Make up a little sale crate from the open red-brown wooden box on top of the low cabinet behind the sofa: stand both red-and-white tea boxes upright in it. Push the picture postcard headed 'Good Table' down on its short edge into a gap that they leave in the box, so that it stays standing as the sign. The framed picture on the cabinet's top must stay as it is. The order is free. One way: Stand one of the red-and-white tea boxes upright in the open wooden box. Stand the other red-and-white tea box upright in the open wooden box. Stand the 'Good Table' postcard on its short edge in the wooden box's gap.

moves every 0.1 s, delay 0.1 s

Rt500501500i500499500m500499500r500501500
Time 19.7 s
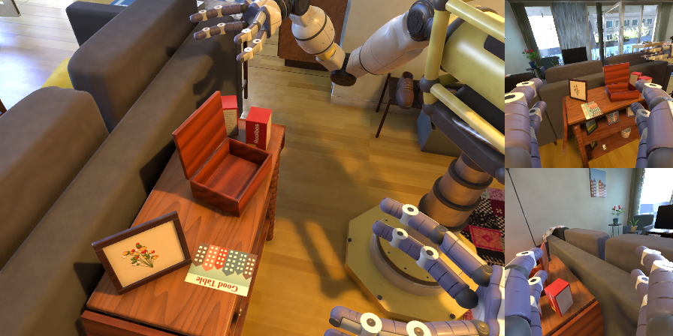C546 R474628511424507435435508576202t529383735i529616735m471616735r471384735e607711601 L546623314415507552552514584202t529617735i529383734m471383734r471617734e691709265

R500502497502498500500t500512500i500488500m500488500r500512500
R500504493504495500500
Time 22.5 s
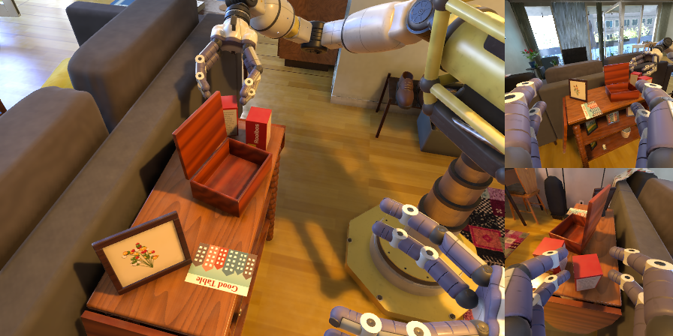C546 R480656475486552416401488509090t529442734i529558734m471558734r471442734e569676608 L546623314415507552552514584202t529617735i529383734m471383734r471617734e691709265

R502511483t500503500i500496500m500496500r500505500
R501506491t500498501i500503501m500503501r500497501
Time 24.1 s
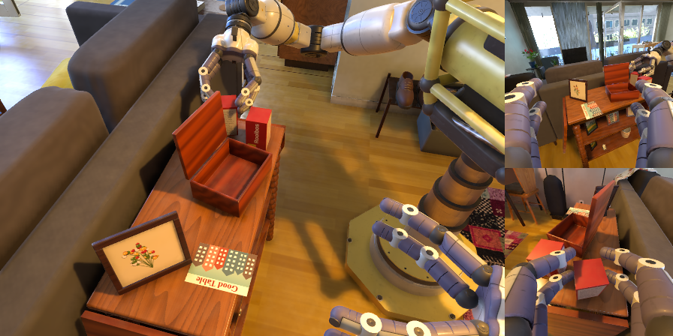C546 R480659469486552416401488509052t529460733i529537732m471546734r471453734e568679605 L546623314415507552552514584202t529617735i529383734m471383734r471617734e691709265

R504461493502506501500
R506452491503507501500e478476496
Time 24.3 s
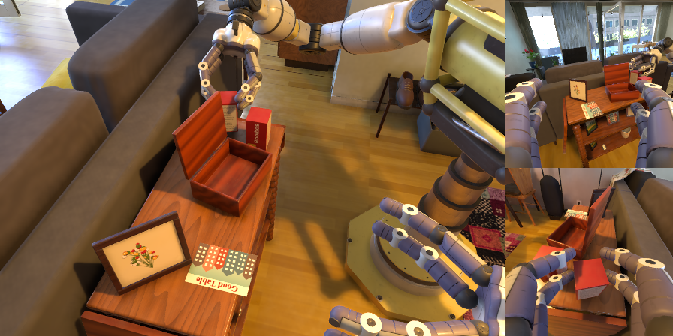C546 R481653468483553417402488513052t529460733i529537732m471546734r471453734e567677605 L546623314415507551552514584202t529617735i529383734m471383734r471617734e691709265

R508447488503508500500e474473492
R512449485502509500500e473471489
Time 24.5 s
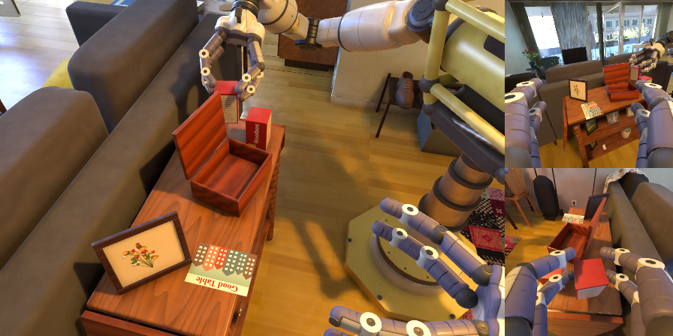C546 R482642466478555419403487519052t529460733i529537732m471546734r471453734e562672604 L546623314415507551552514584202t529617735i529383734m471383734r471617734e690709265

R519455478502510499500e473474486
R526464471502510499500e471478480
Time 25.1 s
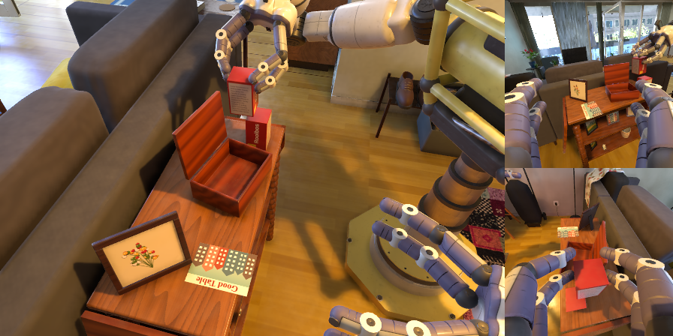C546 R494623448462559429409489540051t529460733i529537732m471546734r471453734e542657589 L546623314415507551552514584202t529617735i529383734m471383734r471617734e691709265

R498513447498507500500
R492516448497506501500
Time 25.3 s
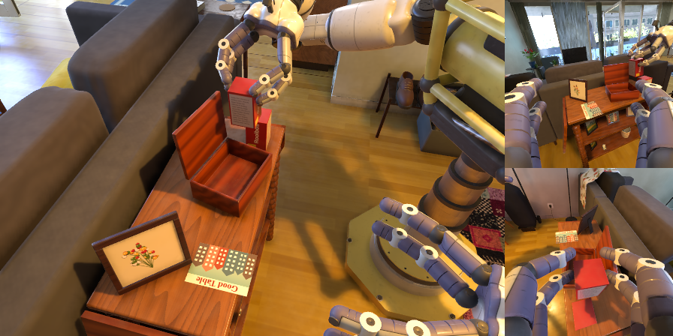C546 R495625433456558432413489548051t529460733i529537732m471546734r471453734e535657579 L546623314415507551552513584202t529617735i529383734m471383734r471617734e691709265

R488520451497506502500e488519455
R486522452497507503500e492521456
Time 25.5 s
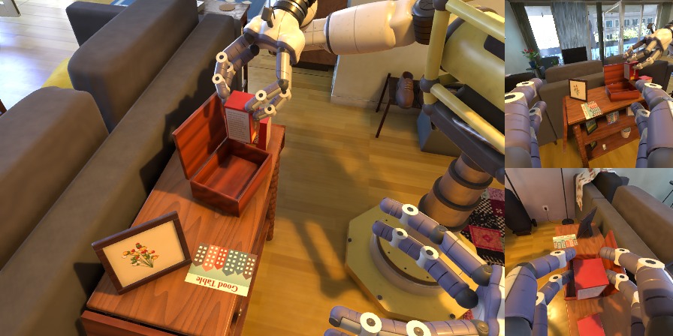C546 R493628423452557433415489552051t529460733i529537732m471546734r471453734e531658569 L546623314415507551552514584202t529617735i529383734m471383734r471617734e691709265

R485522455497506503500e495521460
R486520460497505503500e498519467
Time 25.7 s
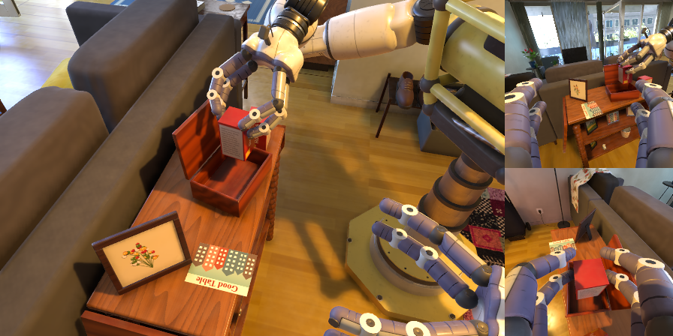C546 R489633412447555436419489557051t529460733i529537732m471546734r471453734e529662558 L546623313415507551552514584202t529617735i529383734m471383734r471617734e691709265

R489517470497504503500
R493511481498503502500
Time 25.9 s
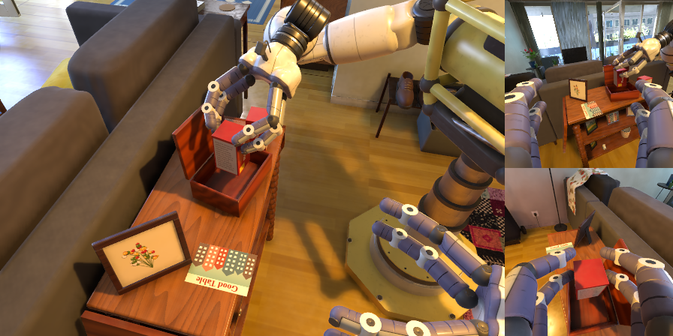C546 R487636406445554437420488559051t529460733i529537732m471546734r471453734e527665550 L546623314415507551552513584202t529617735i529383734m471383734r471617734e691709264

R496506493
R498504498
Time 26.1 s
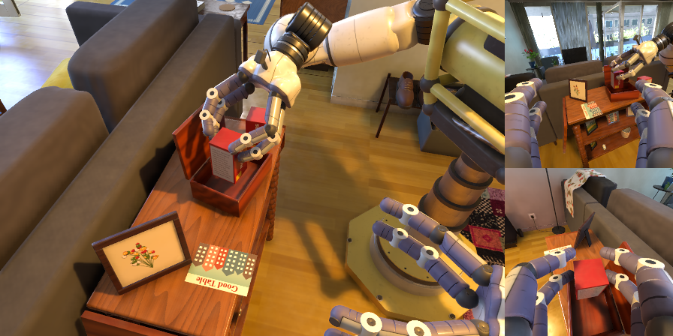C546 R485638401442552437422488562051t529460733i529537732m471546734r471453734e527667546 L546623314415507552552514584202t529617735i529383734m471383734r471617734e691709265

hold
hold
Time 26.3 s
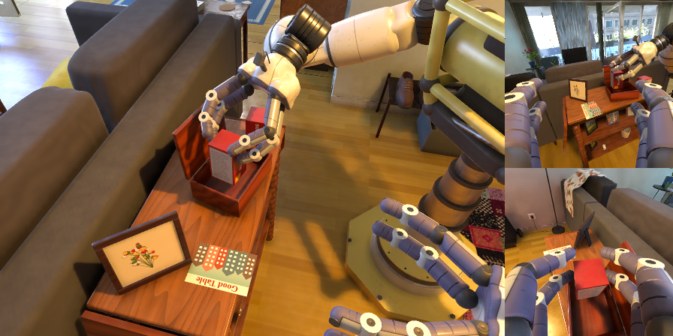C546 R485638401442552437422488562051t529460733i529537732m471546734r471453734e527668546 L546623314415507552552514584202t529617735i529383734m471383734r471617734e691709265

hold
hold
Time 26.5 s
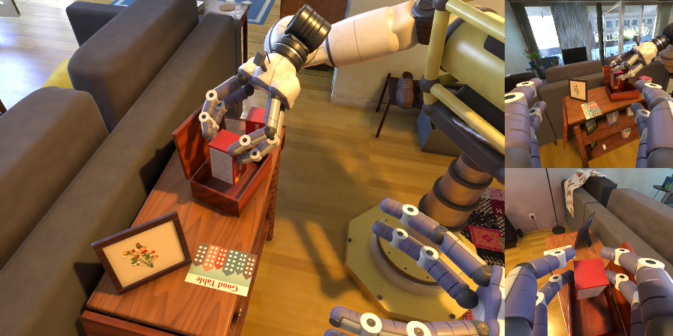C546 R485639401442552437422488562051t529460733i529537732m471546734r471453734e528668546 L546623313415507552552514584202t529617735i529383734m471383734r471617734e691709265

R499510500500499500500
R498521500
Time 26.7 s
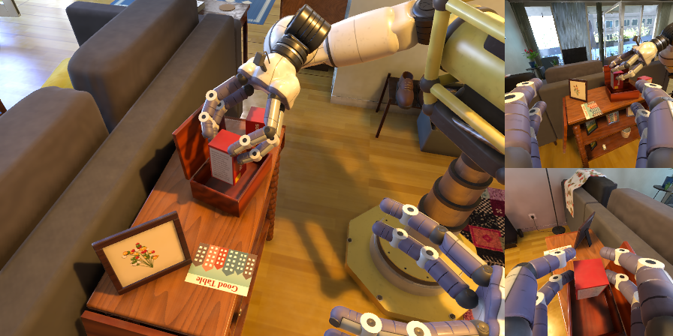C546 R485639401442552437422488562051t529460733i529537732m471546734r471453734e528668546 L546623313415507552552513584202t529617735i529383734m471383734r471617734e691709265

R498530500499499499500
R499531500499499500500
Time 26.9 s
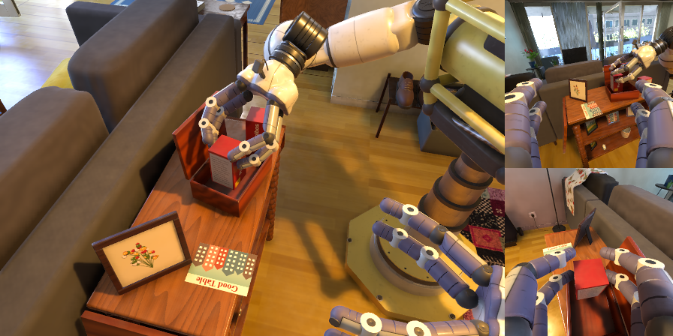C546 R485643401443552437422488561051t529460733i529537732m471546734r471453734e529670548 L546623314415507552552513584202t529617735i529383734m471383734r471617734e691709265

R500529500
R501523500
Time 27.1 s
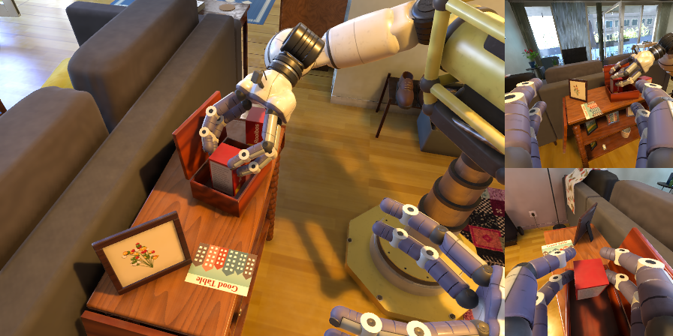C546 R484651400443552436421489561051t529460733i529537732m471546734r471453734e532674550 L546623314415507552552513584202t529617735i529383734m471383734r471617734e691709265

R501516500
R500511501
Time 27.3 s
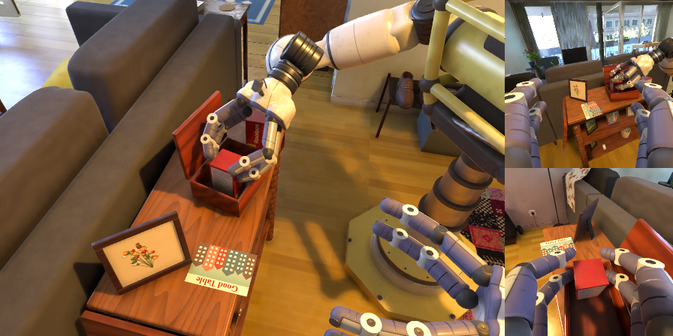C546 R484656400443552436421489561051t529460733i529537732m471546734r471453734e534677552 L546623313415507552552514584202t529617735i529383734m471383734r471617734e691709265

R500506500
hold
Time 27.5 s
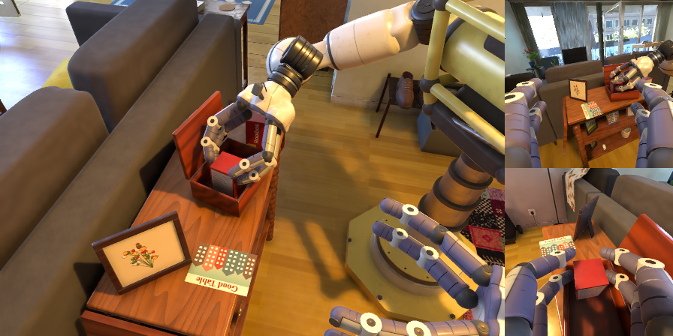C546 R484658400443551436421489561051t529460733i529537732m471546734r471453734e535678553 L546623314415507552552514584202t529617735i529383734m471383734r471617734e691709265

R500500500
hold
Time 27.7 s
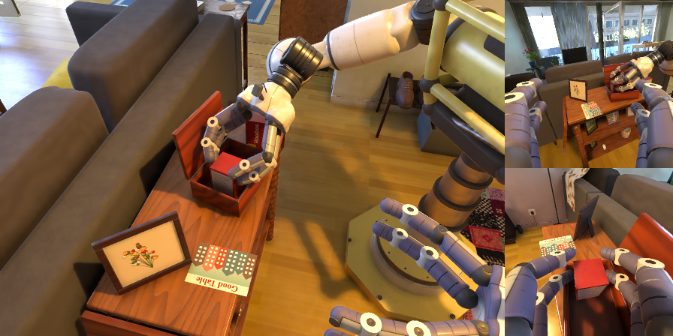C546 R484658400443551436421489561051t529460733i529537732m471546734r471453734e535679553 L546623314415507552552514584202t529617735i529383734m471383734r471617734e691709265

Rt500499500m500491498
Rt500495501i500506501m500497499r500504499
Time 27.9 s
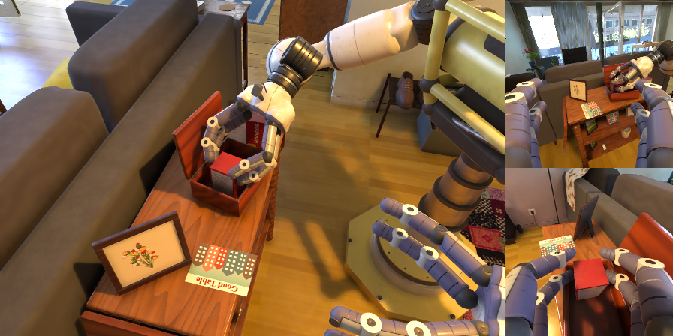C546 R484658400443552436421489561051t529460733i529537732m471546734r471453734e535679553 L546623314415507552552514584202t529617735i529383734m471383734r471617734e691709265

Rt500486502i500516502m500507500r500494500
Rt500482501i500522502m500514500r500487500
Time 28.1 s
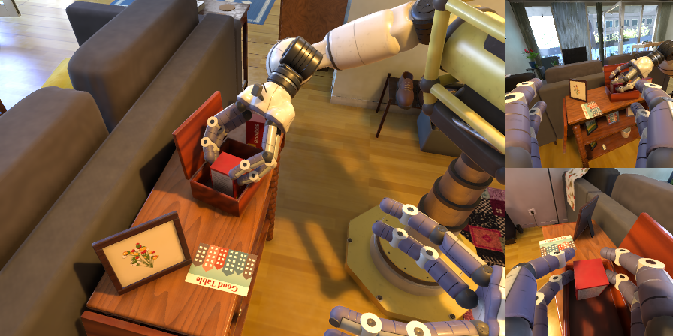C546 R484658400443552436421489561058t529456733i529540733m471547734r471453734e535679553 L546623314415507552552514584202t529617735i529383734m471383734r471617734e691709265

Rt500486501i500518502m500514501r500486501
hold
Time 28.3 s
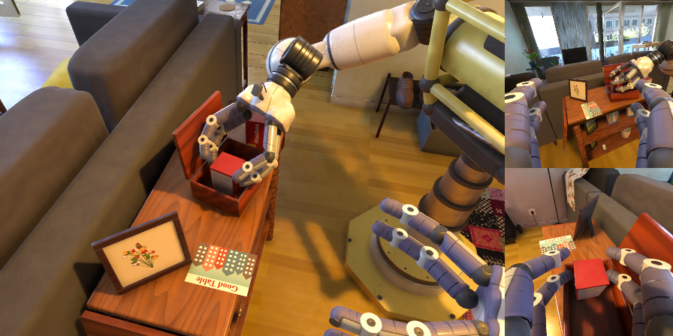C546 R484658400443552436421489561079t529446734i529551734m471552734r471448734e535679553 L546623314415507552552514584202t529617735i529383734m471383734r471617734e691709265

Ri500504500r500496500
Rt500499500m500501500
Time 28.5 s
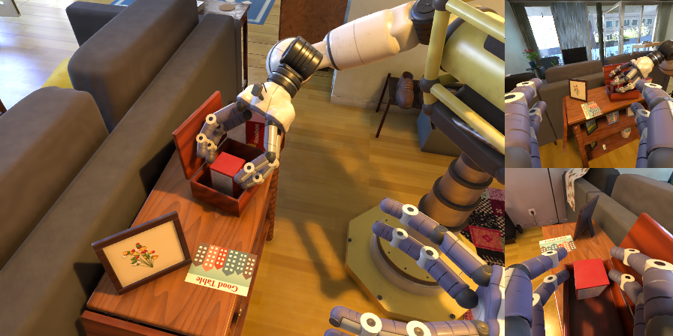C546 R484658400443552436421489561094t529440735i529560735m471561735r471439735e535679553 L546623314415507552552514584202t529617735i529383734m471383734r471617734e691709265

R501500501
R506499508499497501500e506504513
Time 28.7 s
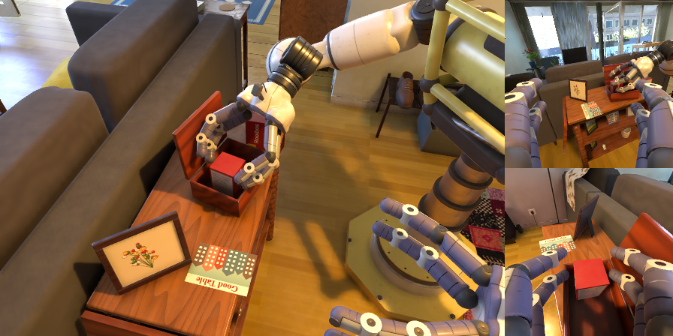C546 R484658400443552436421489561096t529440735i529561735m471561735r471439735e535679553 L546623314415507552552514584202t529617735i529383734m471383734r471617734e691709265

R513497517498494502500
R523495528496490504500
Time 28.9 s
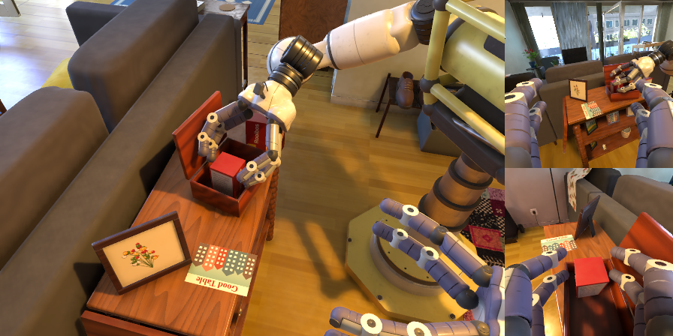C546 R485658401444551435420488559096t529439735i529561735m471561735r471439735e536679555 L546623313415507551552513584202t529617735i529383734m471383734r471617734e691709265

R530493534495487505500
R535491539495486505500
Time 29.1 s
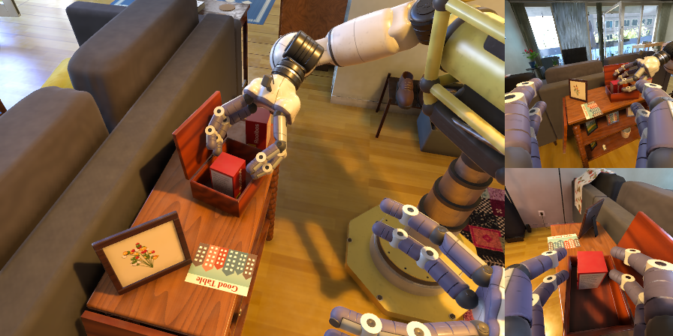C546 R490657407447548430417487554096t529439735i529561735m471561735r471439735e540679565 L546623313415507552552513584202t529617735i529383734m471383734r471617734e691709265

R536489540496486505500r500501500
R533488539498487504500
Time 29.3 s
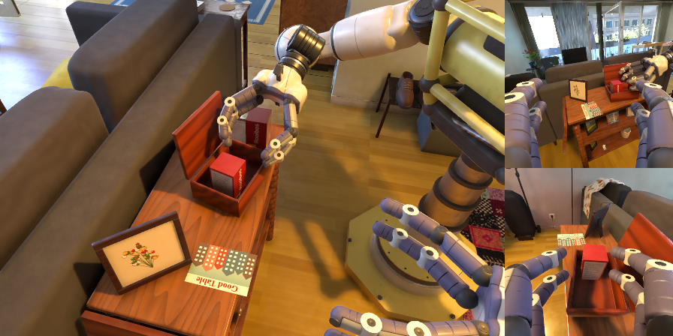C546 R500654417454542422412485544096t529439735i529561735m471561735r471438735e547678580 L546623313415507552552513584202t529617735i529383734m471383734r471617734e691710265

R528488539499488502500
R520487542500491501500
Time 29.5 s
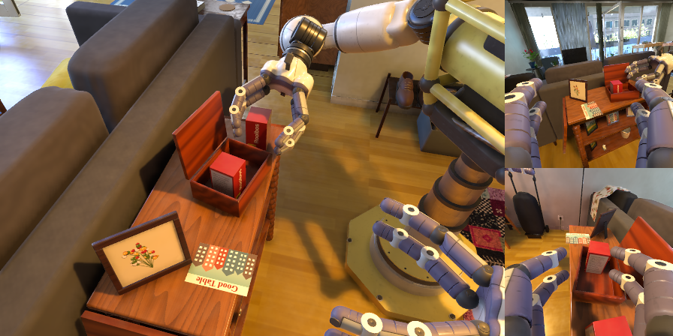C546 R505652423458540419409483539096t529439735i529561735m471561735r471439735e554673595 L546623313415507552552514584202t529617735i529383734m471383734r471617734e691710265

R513485547502494500500e535456555
R503488550505498498500e531464541
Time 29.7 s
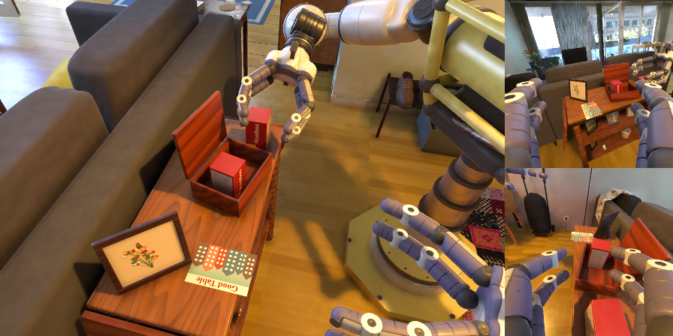C546 R510649432462540416407482533096t529439735i529561735m471561735r471439735e561664608 L546623313415507552552514584202t529617735i529383734m471383734r471617734e691710265

R495492552508502496500e527463535
R491500550509505494500
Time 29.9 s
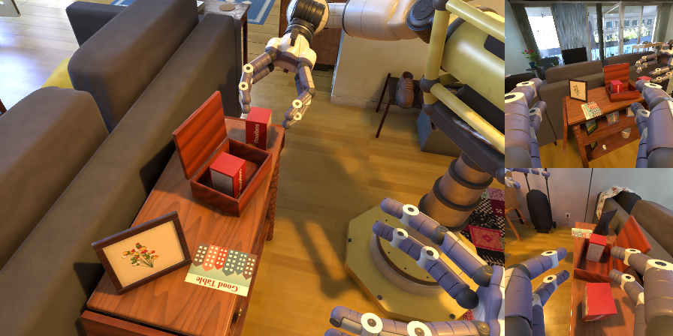C546 R511646445464544418407482531096t529439735i529561735m471561735r471439735e569656618 L546623313415507552552514584202t529617735i529383734m471383734r471617734e691709265

R489506546510507493500
R492511537508507493500
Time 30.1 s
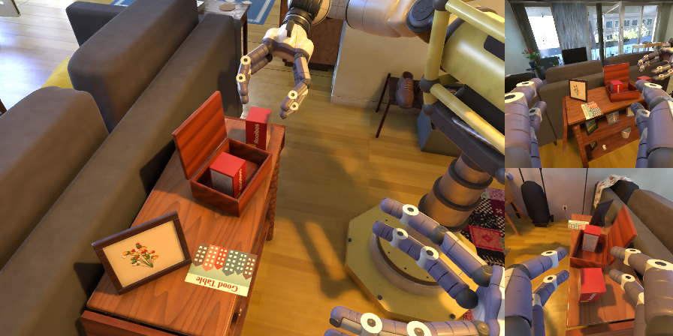C546 R509647456463551422407484534096t529439735i529561735m471561735r471439735e574647625 L546623313415507552552514584202t529617735i529383734m471383734r471617734e691710265

R496513524506506494500
R499509513
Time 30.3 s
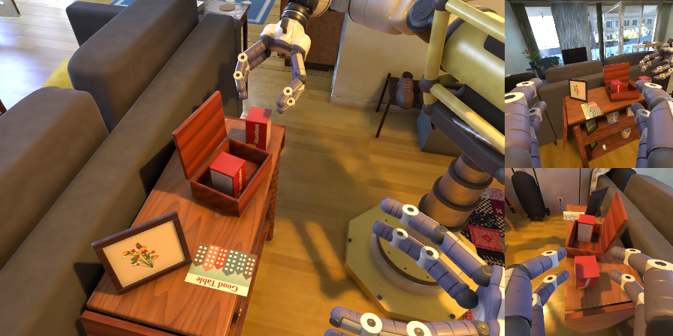C546 R508649462462555426408486537096t529439735i529561735m471561735r471439735e579640629 L546623313415507552552513584202t529617735i529383734m471383734r471617734e691709265

R500504505
hold
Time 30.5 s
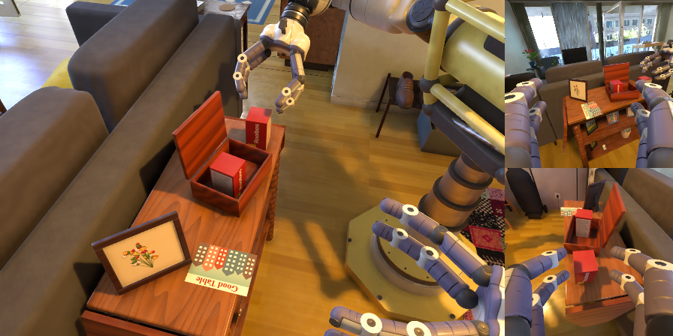C546 R508652465462558428409488539096t529439735i529561735m471561735r471439735e580637631 L546623313415507552552513584202t529617735i529383734m471383734r471617734e691709265

hold
R498506492t500502500i500498500m500498500r500502500
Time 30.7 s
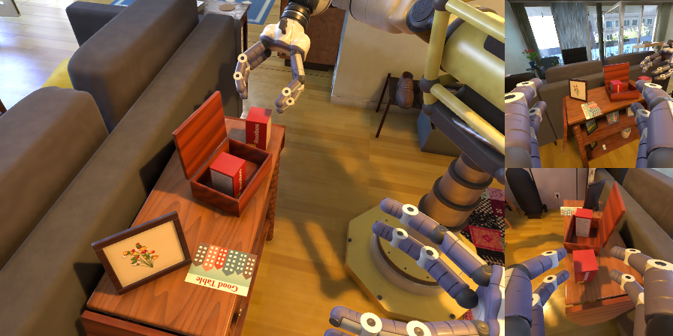C546 R508651465461558428409487539096t529439735i529561735m471561735r471439735e581637631 L546623313415507551552513584202t529617735i529383734m471383734r471617734e691709265

R496512484501501500500t500505500i500495500m500495500r500505500
R495516478t500505500r500505500
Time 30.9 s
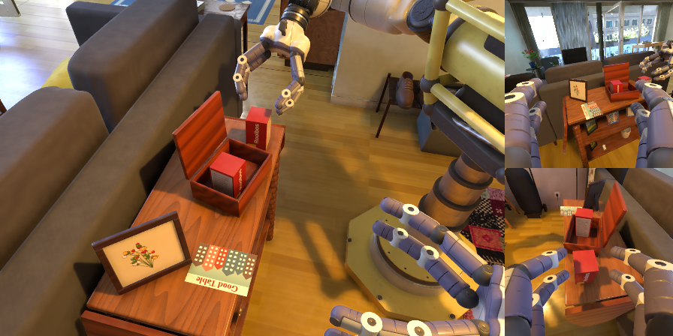C546 R507653463461558429409487539094t529440735i529560735m471560735r471440735e579639630 L546623314415507551552514584202t529617735i529383734m471383734r471617734e691709265

R495515478t500505500i500495500m500495500r500505500
R496514481
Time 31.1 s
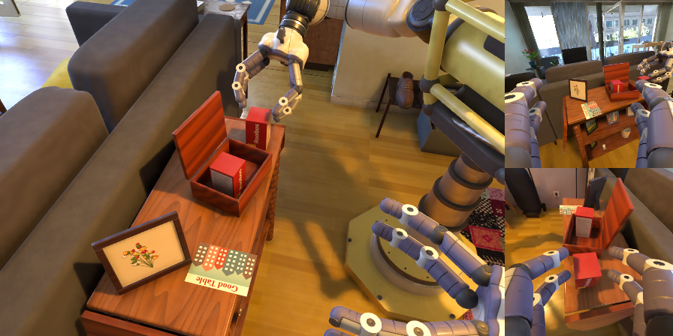C546 R506656460461559429409487539088t529443735i529557735m471558735r471443735e574647625 L546623314415507551552513584202t529617735i529383734m471383734r471617734e691709265

R497511485t500506499i500492499m500492499r500508499
R498506491500500500500t500501500i500499500m500498500r500501500
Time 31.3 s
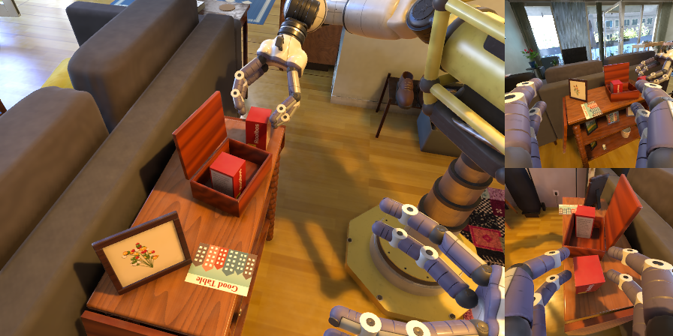C546 R505659455461559429409487539083t529446735i529555735m471555735r471445735e570653620 L546623314415507552552514584202t529617735i529383734m471383734r471617734e691709265

Rt500499500
R500500500
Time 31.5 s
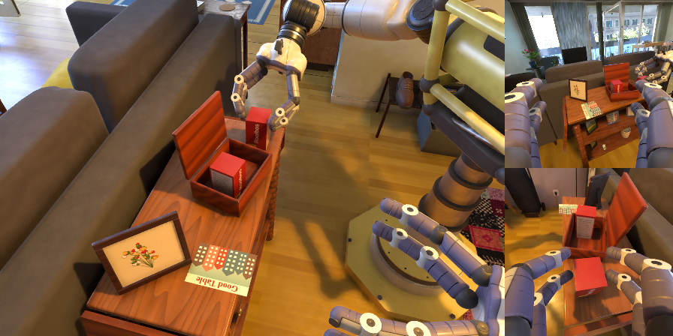C546 R505661453461559429409487539079t529448734i529552734m471552735r471448734e568655618 L546623314415507552552514584202t529617735i529383734m471383734r471617734e691709265

hold
Rt500506500i500494500m500494500r500506500
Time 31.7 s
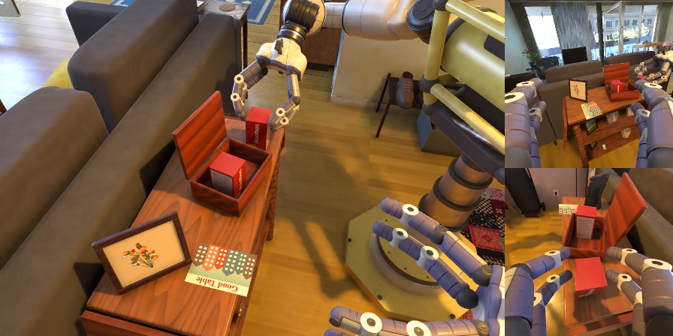C546 R505661453461559429409487539082t529446734i529554735m471553735r471447735e568655618 L546623313415507552552514584202t529617735i529383734m471383734r471617734e691709265

Rt500512500i500488500m500488500r500512500
Rt500512500i500488500r500512500
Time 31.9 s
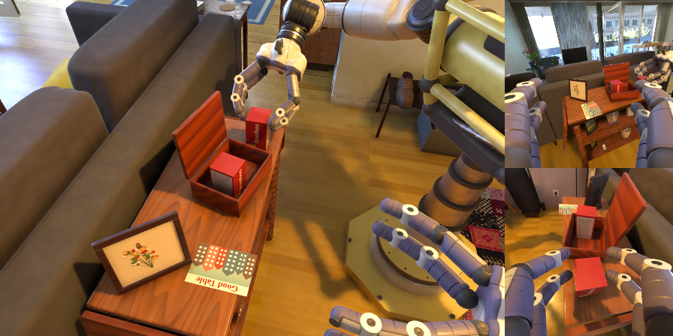C546 R505661453461559429409487539076t529450735i529551735m471550735r471449735e568655618 L546623314415507552552514584202t529617735i529383734m471383734r471617734e691709265

Rt500503499i500496499m500495499r500504499
Rt500501499i500496498m500494498r500506498
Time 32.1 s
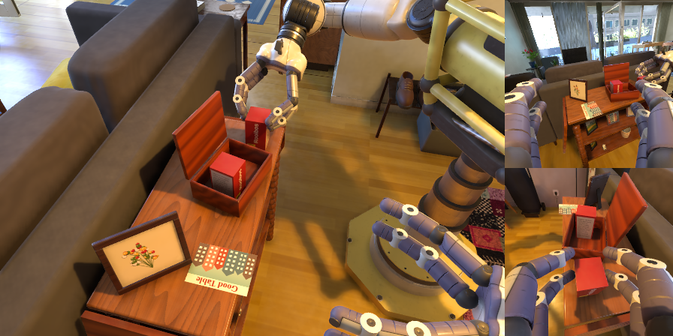C546 R505661453461559429409487539061t529457735i529544735m471544735r471455735e568655618 L546623313415507552552514584202t529617735i529383734m471383734r471617734e691709265

Rt500502499i500494498m500491497r500509497
hold
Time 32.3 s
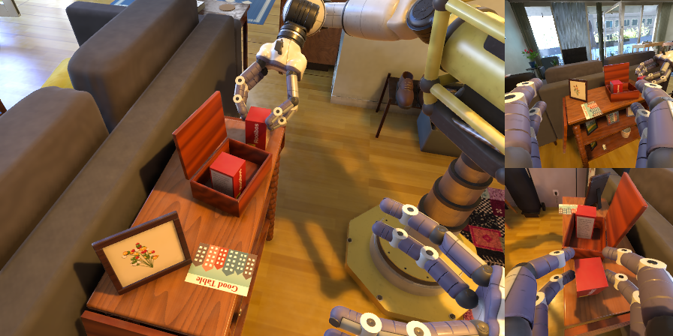C546 R505661453461559429409487539059t529457734i529541733m471544734r471455734e568655618 L546623313415507552552513584202t529617735i529383734m471383734r471617734e691709265

hold
hold
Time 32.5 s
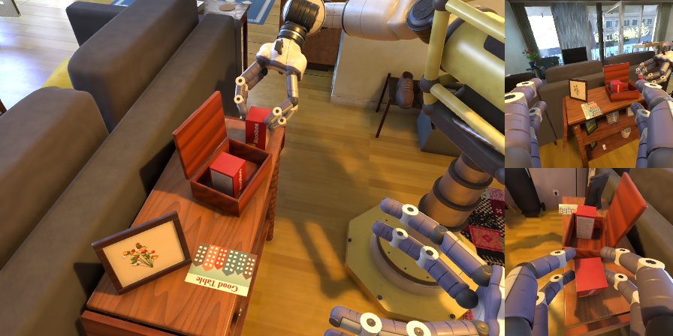C546 R505661453461559429409487539052t529459733i529537733m471543734r471455734e568655618 L546623314415507552552514584202t529617735i529383734m471383734r471617734e691709265

hold
hold
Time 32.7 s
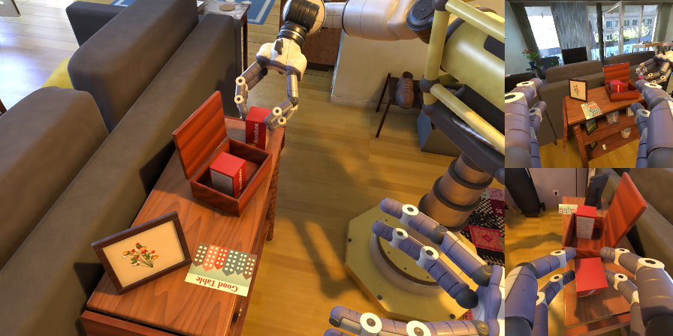C546 R505661453461559429409487539052t529460733i529537733m471543734r471455734e568655618 L546623314415507552552514584202t529617735i529383734m471383734r471617734e691709265

hold
hold
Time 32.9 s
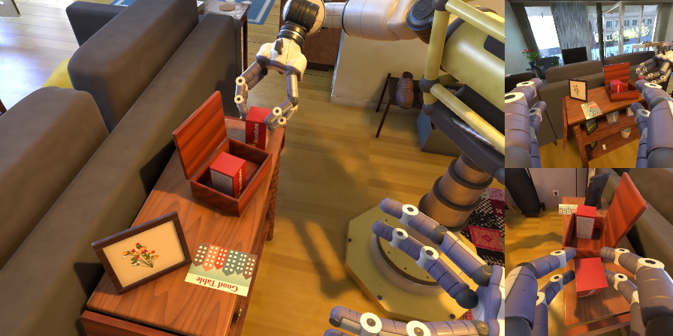C546 R505661453461559429409487539052t529460733i529537733m471543734r471455734e568655618 L546623314415507552552514584202t529617735i529383734m471383734r471617734e691709265

hold
hold
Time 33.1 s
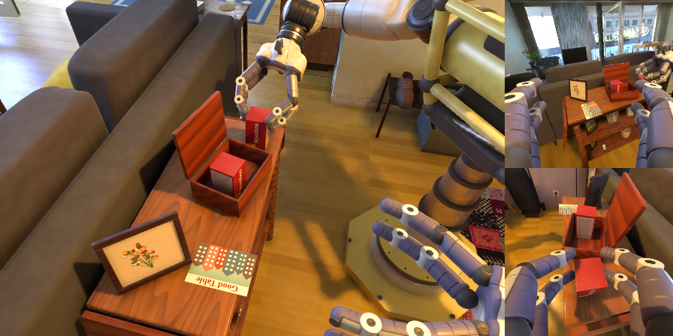C546 R505661453461559429409487539052t529460733i529537733m471543734r471455734e568655618 L546623314415507552552514584202t529617735i529383734m471383734r471617734e691709265

hold
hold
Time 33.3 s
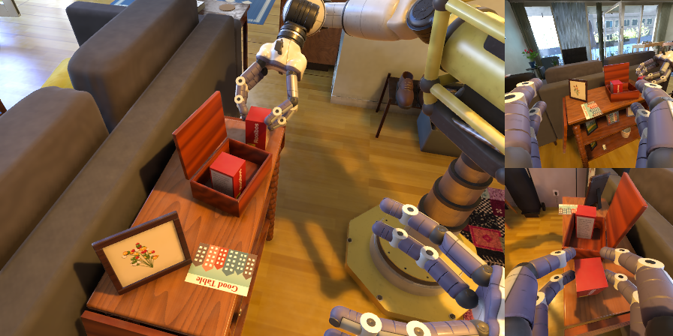C546 R505661453461559429409487539052t529460733i529537733m471543734r471455734e568655618 L546623314415507552552514584202t529617735i529383734m471383734r471617734e691709265

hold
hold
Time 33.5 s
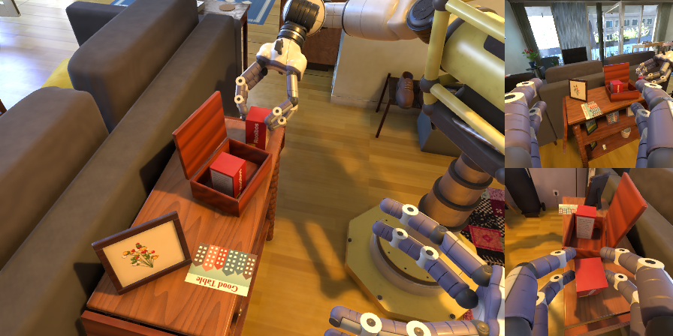C546 R505661453461559429409487539052t529460733i529537733m471543734r471455734e568655618 L546623314415507552552514584202t529617735i529383734m471383734r471617734e691709265

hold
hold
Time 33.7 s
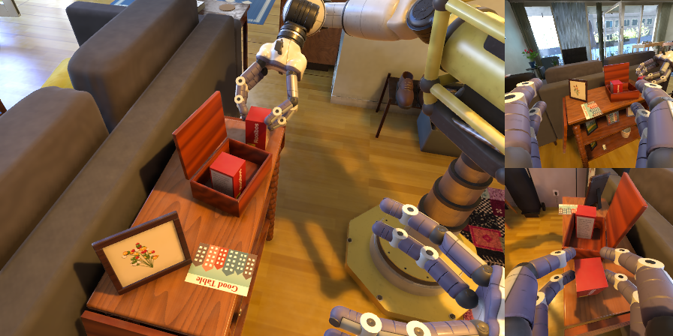C546 R505661453461559429409487539052t529460733i529537733m471543734r471455734e568655618 L546623314415507552552514584202t529617735i529383734m471383734r471617734e691709265

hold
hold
